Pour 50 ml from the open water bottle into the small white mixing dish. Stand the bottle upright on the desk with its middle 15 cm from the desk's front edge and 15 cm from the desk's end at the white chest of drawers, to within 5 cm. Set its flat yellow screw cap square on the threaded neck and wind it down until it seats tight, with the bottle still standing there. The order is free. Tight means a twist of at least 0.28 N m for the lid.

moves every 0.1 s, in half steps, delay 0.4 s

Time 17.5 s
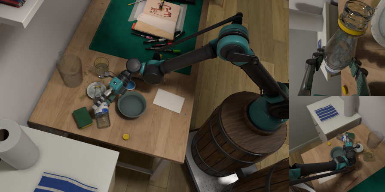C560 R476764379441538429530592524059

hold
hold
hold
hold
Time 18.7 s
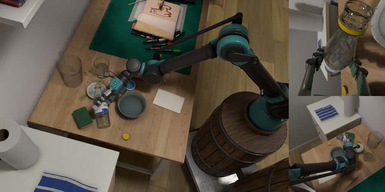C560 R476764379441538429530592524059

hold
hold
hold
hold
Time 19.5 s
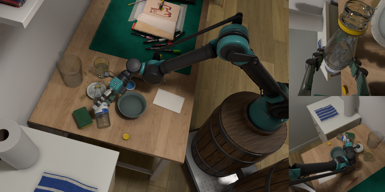C560 R476764379441538429530592524059

hold
hold
hold
hold
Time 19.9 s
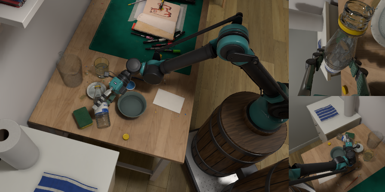C560 R476764379441538429530592524059

hold
hold
hold
hold
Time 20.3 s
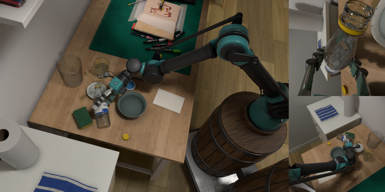C560 R476764379441538429530592524059

hold
hold
hold
hold
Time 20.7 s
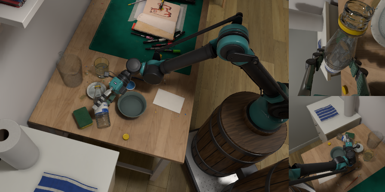C560 R476764379441538429530592524059

hold
hold
hold
hold
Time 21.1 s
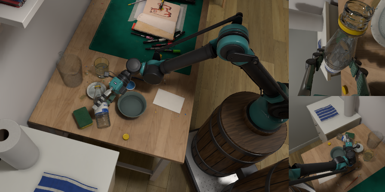C560 R476764379441538429530592524059

hold
hold
hold
hold
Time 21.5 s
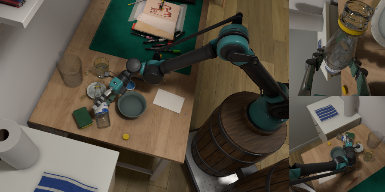C560 R476764379441538429530592524059

hold
hold
hold
hold
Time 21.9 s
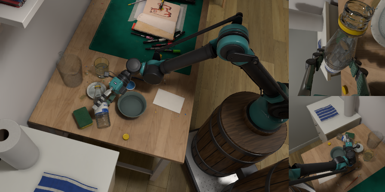C560 R476764379441538429530592524059

hold
hold
hold
hold
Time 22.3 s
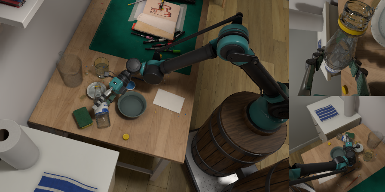C560 R476764379441538429530592524059

hold
hold
hold
hold
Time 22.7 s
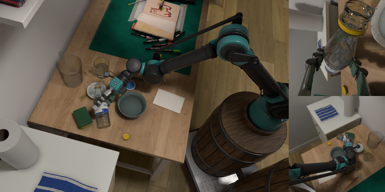C560 R476764379441538429530592524059

hold
hold
hold
hold
